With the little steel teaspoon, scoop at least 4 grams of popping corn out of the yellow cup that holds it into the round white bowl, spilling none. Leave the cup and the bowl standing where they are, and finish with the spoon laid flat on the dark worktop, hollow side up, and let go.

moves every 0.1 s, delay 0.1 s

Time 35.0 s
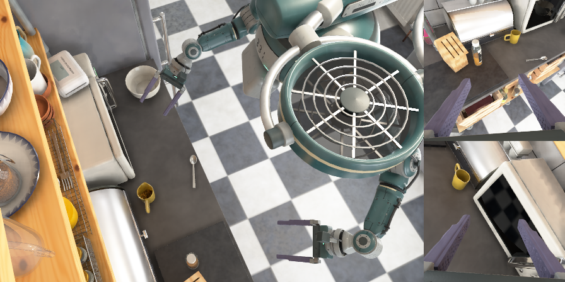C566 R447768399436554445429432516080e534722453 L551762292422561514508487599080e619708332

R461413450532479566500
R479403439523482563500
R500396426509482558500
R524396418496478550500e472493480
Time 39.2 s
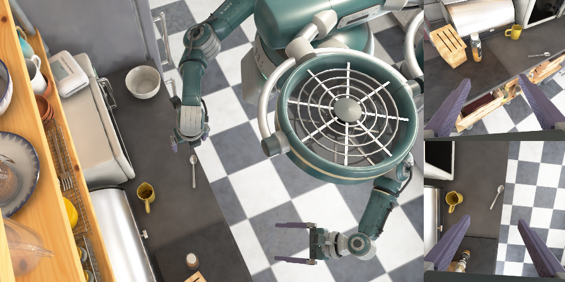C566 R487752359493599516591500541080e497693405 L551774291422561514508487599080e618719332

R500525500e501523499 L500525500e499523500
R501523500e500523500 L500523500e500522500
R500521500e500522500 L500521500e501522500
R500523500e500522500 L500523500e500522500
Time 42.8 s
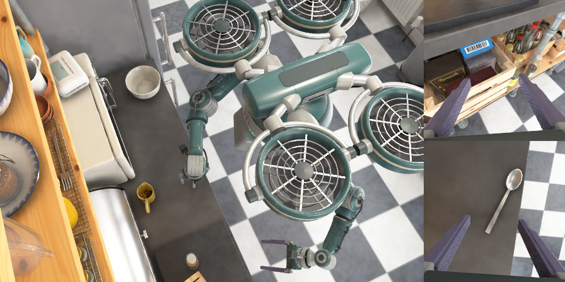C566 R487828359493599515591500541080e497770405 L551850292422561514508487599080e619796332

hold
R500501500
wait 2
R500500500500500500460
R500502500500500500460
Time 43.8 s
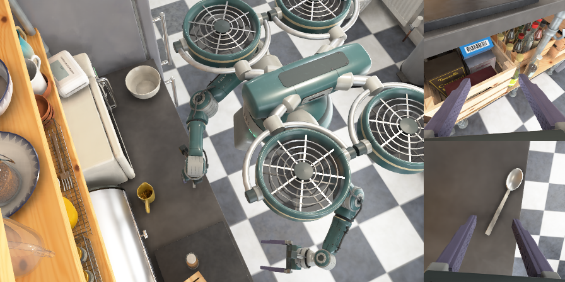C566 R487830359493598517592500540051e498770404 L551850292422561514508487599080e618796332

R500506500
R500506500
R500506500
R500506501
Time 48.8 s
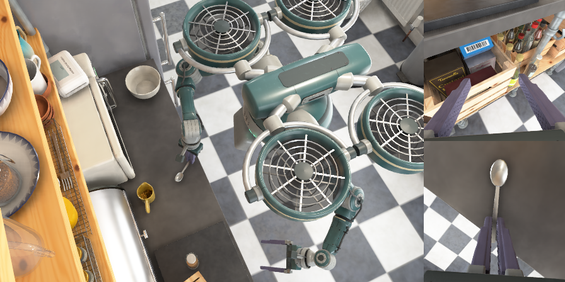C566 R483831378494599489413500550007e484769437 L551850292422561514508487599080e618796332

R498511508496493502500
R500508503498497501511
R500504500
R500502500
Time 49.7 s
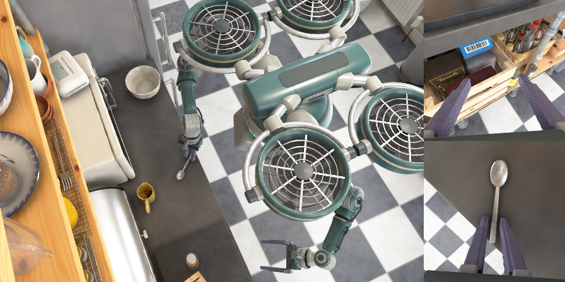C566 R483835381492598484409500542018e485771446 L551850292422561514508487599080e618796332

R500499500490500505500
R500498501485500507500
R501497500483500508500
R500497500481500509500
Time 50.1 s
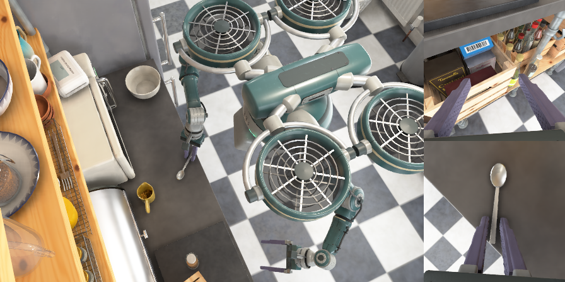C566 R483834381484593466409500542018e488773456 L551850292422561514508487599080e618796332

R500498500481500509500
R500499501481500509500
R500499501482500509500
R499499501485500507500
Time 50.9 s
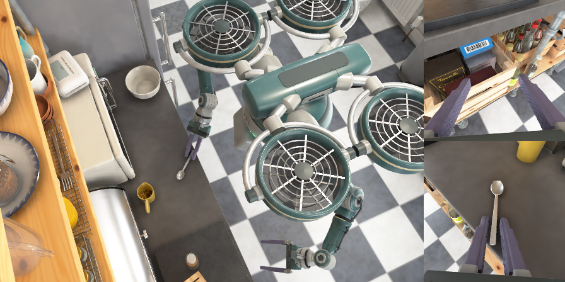C566 R483833381470568433409500541018e500779474 L551850292422561514508487599080e618796332

R499500502491500504500e539527511
R500500501489500505500e544527509
R500499501486501507500e547523506
R500500501483501508500
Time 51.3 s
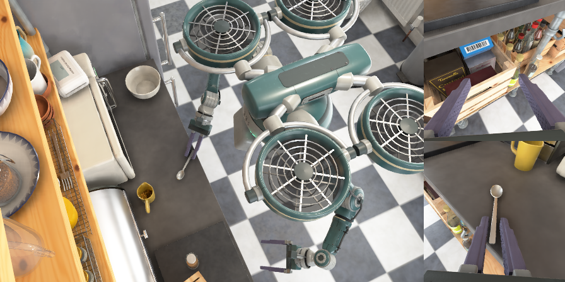C566 R483833381466556425409500541018e515790479 L551850292422561514508487599080e619796332

R500500502482501509500
R501499501482500509500
R501499500481500509500
R501500500481500509500e509509493
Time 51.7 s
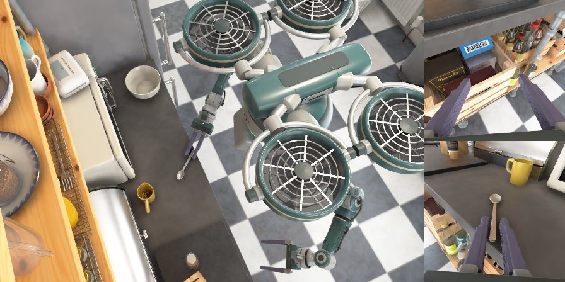C566 R483833382460528413409500541018e531796480 L551850292422561514508487599080e618796332

R500500500481501509500e500508491
R499500501483501508500
R499500501486501507500e490507488
R500500500490500504500
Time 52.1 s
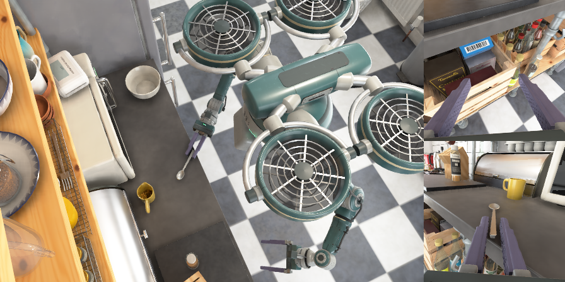C566 R483833382458502409409500542018e529799476 L551850292422561514508487599080e618796332

hold
hold
R501500499500500500482
hold
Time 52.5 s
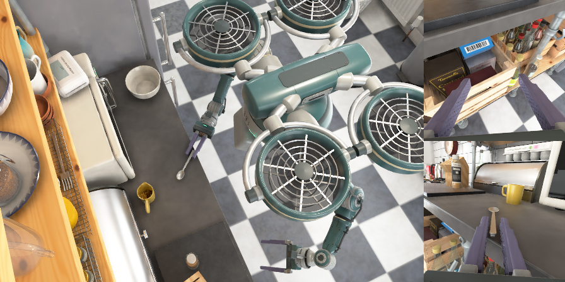C566 R483833382458498409409500542018e528800475 L551850292422561514508487599080e618796332

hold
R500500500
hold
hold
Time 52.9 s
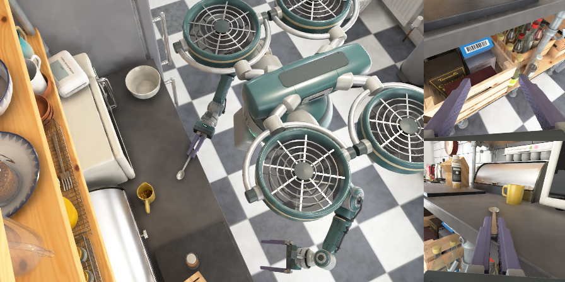C566 R483833382458498409409500542009e529800475 L551850292422561514508487599080e618796332

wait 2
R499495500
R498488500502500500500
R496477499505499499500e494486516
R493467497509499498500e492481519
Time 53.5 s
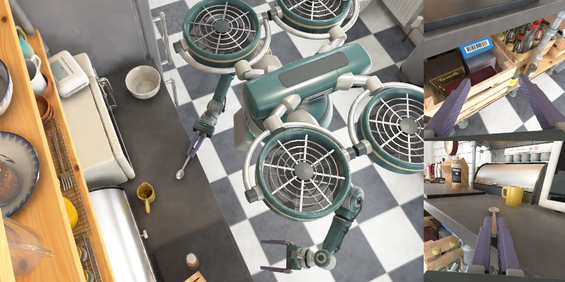C566 R482829382458501409409499542010e528797478 L551850292422561514508487599080e618796332

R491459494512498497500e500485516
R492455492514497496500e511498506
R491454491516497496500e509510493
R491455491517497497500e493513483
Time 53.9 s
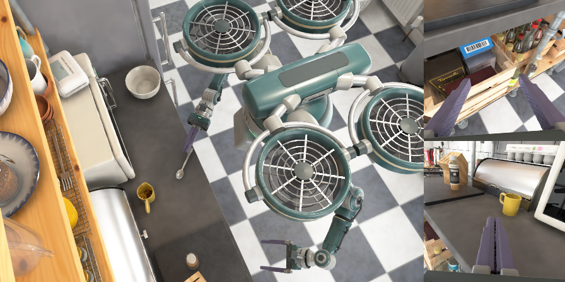C566 R479813379461517410408496539000e529794482 L551850292422561514508487599080e618796332

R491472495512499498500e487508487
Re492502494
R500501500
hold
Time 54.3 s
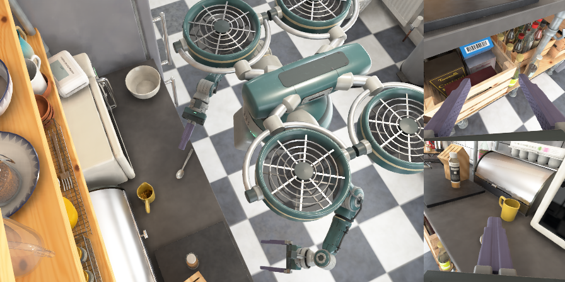C566 R477804377463530412407493537000e526797477 L551850292422561514508487599080e618796332

hold
R501501501498500500530
R503503503496501501500
R505506506491502502500
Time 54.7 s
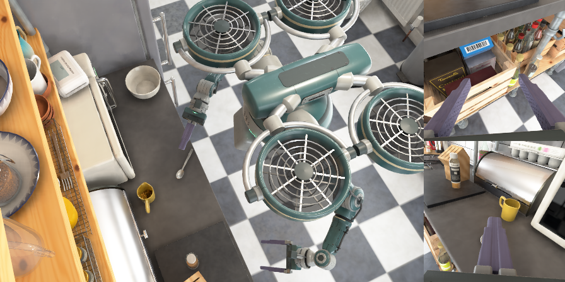C566 R477804377463529412407494537000e527797477 L551850292422561514508487599080e618796332

R508510508487503503500
R510515511484504504500
R510519513483504504500
R507527512486504503500
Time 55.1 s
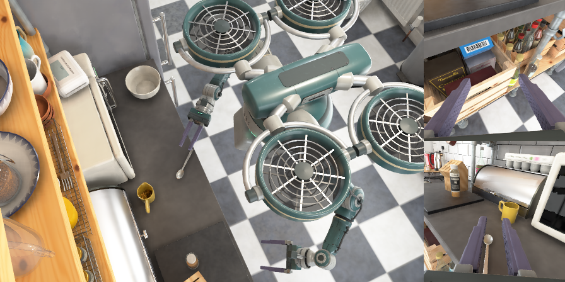C566 R480809381458511410409497542030e532794482 L551850292422561514508487599080e618796332

R504534509490503503500
R503537503494501502500
R502534501
R500527500
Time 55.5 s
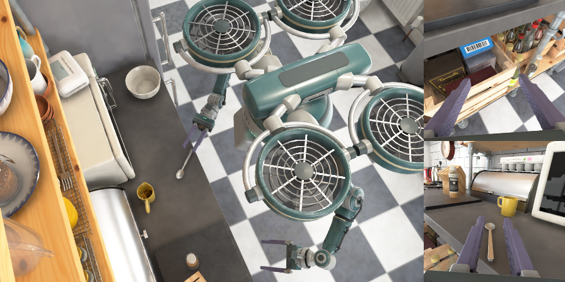C566 R482822384456498410410500544030e527793482 L551850292422561514508487599080e618796332

R500519500
R500510499
R500503500
hold
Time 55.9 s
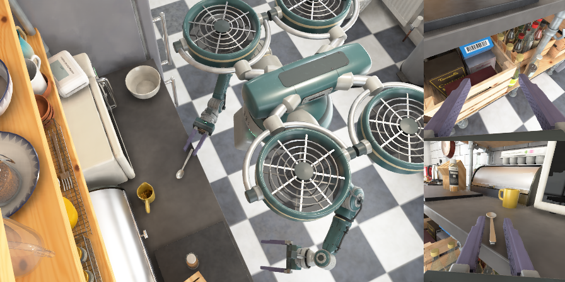C566 R482829384456498410410500544030e526796478 L551850292422561514508487599080e618796332

hold
R500504499
R499508497
R499510497
R500509499
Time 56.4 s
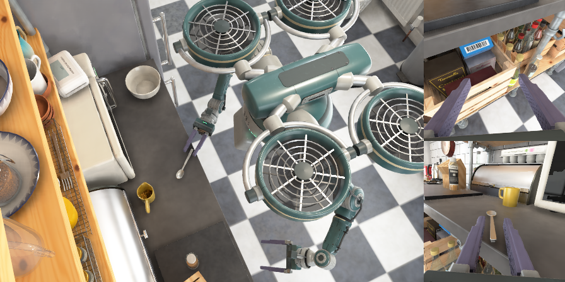C566 R482831383456498410410500544030e526797476 L551850292422561514508487599080e618796332

hold
R500502500
hold
R500501500500500500470
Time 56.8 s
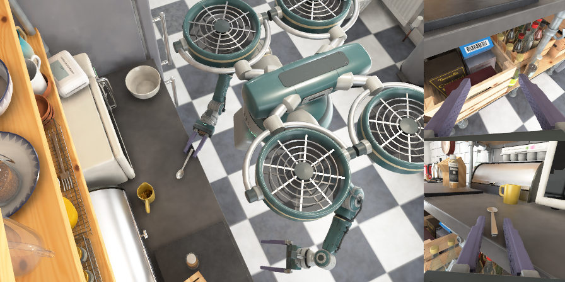C566 R482833383456498410410500544030e526798476 L551850292422561514508487599080e618796332

hold
R500500500
hold
hold
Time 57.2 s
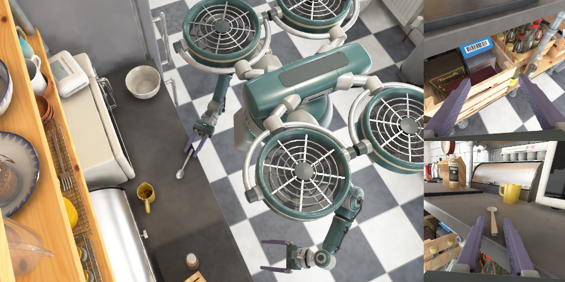C566 R482833383456498410410500544027e526798476 L551850292422561514508487599080e618796332

hold
hold
hold
hold
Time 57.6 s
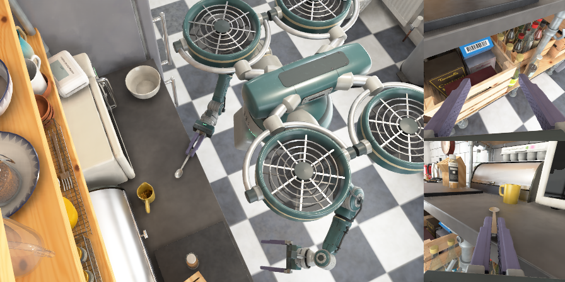C566 R482833383456498410410500544009e526798476 L551850292422561514508487599080e618796332

hold
R500495500
R498488500502500499500
R494477500505498499500
R490467499509495499500
R486459496512492498500
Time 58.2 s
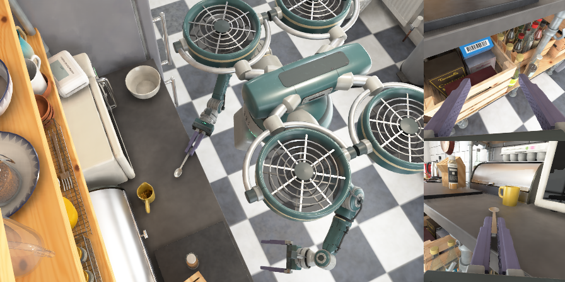C566 R481828383456501410410499544009e525795479 L551850292422561514508487599080e618796332

R484454494515490498500
R483452492517490498500
R483454492517491498500
R484459490517492497500
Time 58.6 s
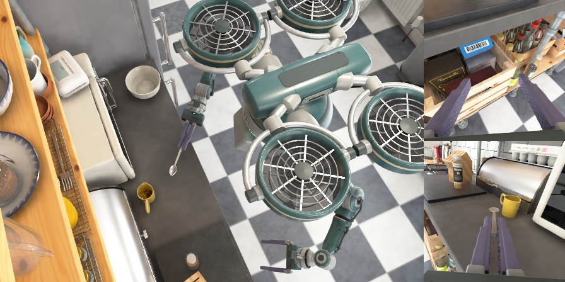C566 R475811381468521408405494532009e516783485 L551850292422561514508487599080e618796332

R484466488518494497500
R485474484519497497500
R485482481520500497500
R485488480520502497500
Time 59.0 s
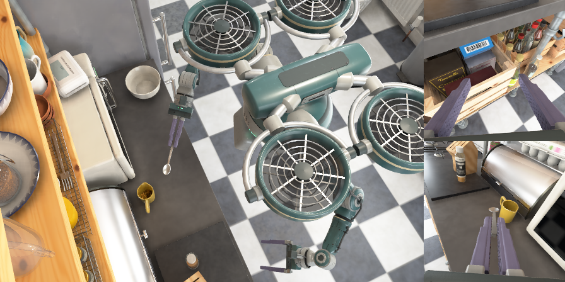C566 R468795375477548415403491521009e499778474 L551850292422561514508487599080e618796332

R484490480520502498500
R484491478520502498500
R484492477520502498500
R482495474520502497500
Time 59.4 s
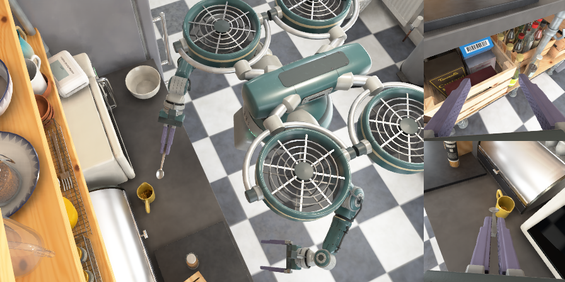C566 R462792367478568430403489521009e489774458 L551850292422561514507487599080e618796332

R479498473519502497500
R478502472517502498500
R478505475515501498500
R482506481511501499500
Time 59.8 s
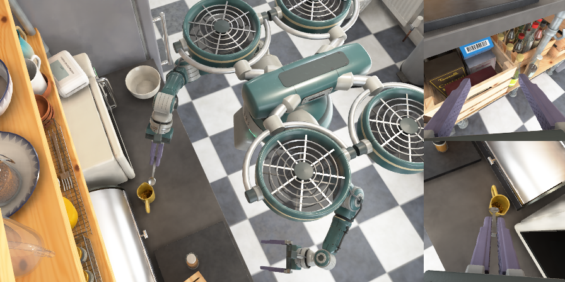C566 R455791357480585452403488520009e483763434 L551850292422561514507487599080e618796332

R488504488506501500500
R493502494
R497501498501500500500
hold
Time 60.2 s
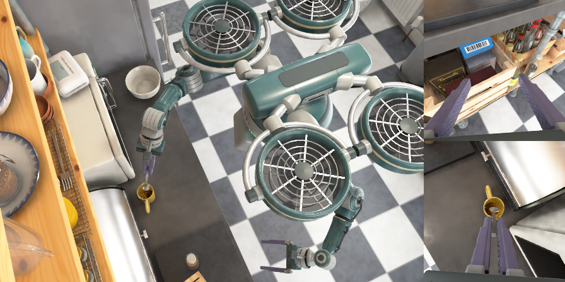C566 R450792351481590462403487519009e486756420 L551850292422561514508487599080e618796332

hold
hold
R501502499501500501500
R502505498502500503500
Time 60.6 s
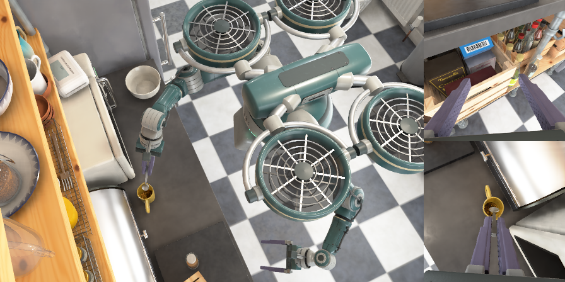C566 R449793351481591462403487519009e486756420 L551850292422561514508487599080e618796332

R504509496505499505500
R505513495507499508500
R507517492509499510500
R508520492510499511500
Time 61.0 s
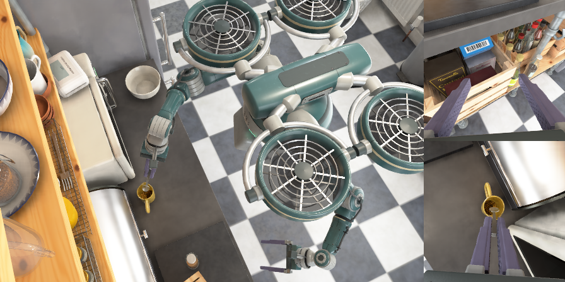C566 R451797349473591469404477517009e487757418 L551850292422561514508487599080e618796332

R505520493511500508500
R500518494510500503500
R495514495509501498500
R495512497507500495500
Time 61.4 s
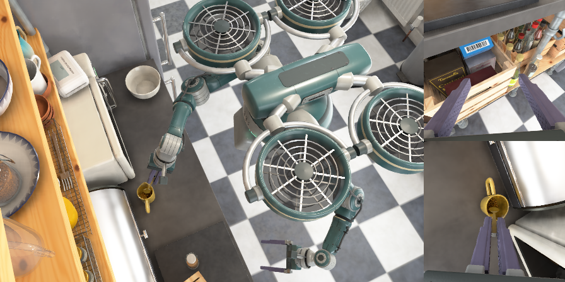C566 R452805346466592482406467512009e491758410 L551850292422561514508487599080e618796332

R496510498505500496500
R498509499
R498507499
R499506500
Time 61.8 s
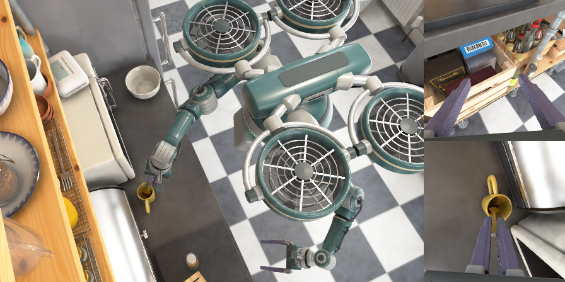C566 R451809346470595488405471510009e498755400 L551850292422561514508487599080e618796332

hold
hold
R500501501500501499500
hold
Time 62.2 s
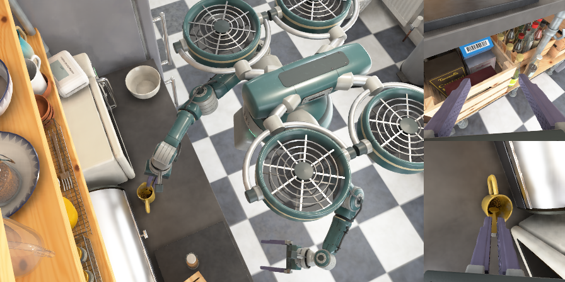C566 R451810345469594488405471510009e498756400 L551850292422561514508487599080e618796332

hold
hold
hold
hold
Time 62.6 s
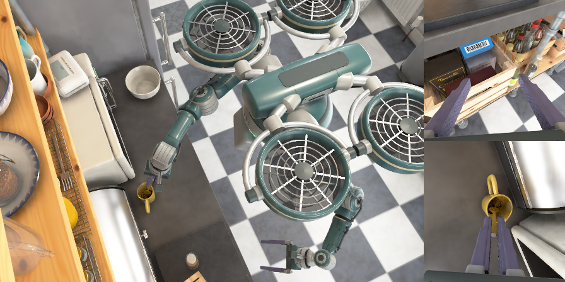C566 R451810345470595488405471511009e498755400 L551850292422561514508487599080e618796332

hold
R500499501
R500498501498499499500
R498498502495499497500
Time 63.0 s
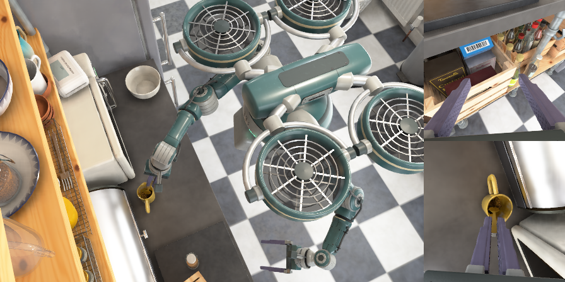C566 R451809346470595488405471511009e498755400 L551850292422561514508487599080e618796332

R497499504491499496500
R497500505488499494500
R496500506486498494500
R495501506486498493500
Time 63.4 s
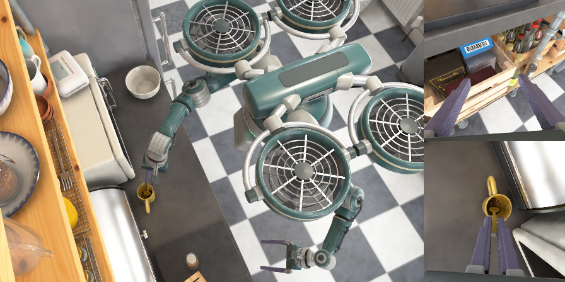C566 R450809347476594475403479513009e491759409 L551850292422561514508487599080e618796332

R495502506486498493500
R495504506485499493500
R495504505485500494500
R495504505486501495500
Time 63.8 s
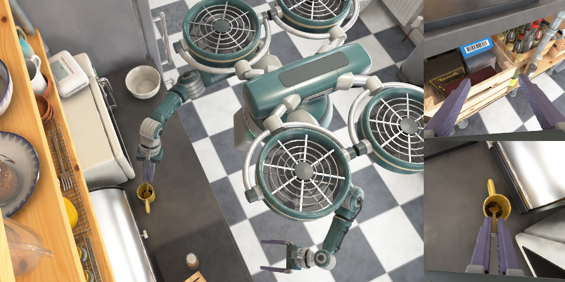C566 R448810350486589456401491514009e487764421 L551850292422561514508487599080e618796332

R496503504486501496500
R497502505486501497500
R499500506487500499500
R500498507487500500500
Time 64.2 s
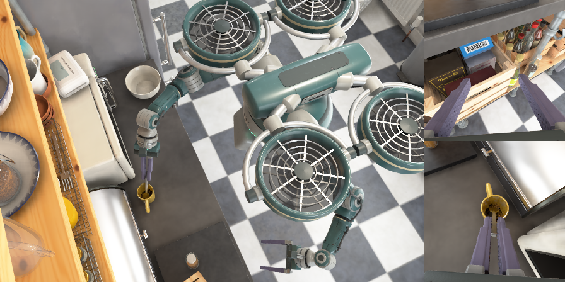C566 R446811352490579440401499516009e486771430 L551850292422561514508487599080e618796332

R501497508487500501500
R501498508487500502500
R501499508487500502500
R501501507487500502500
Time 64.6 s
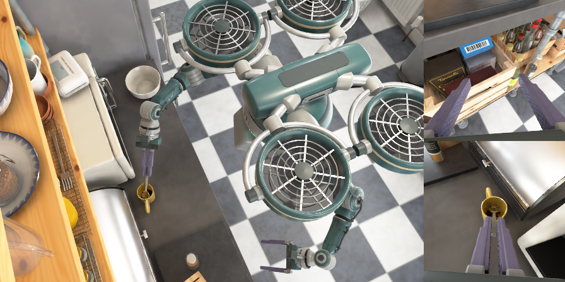C566 R446810355488567426401500516009e488777441 L551850292422561514508487599080e618796332

R501501507487500502500
R501502506486500502500
R501503506486500502500
R501504506487500502500
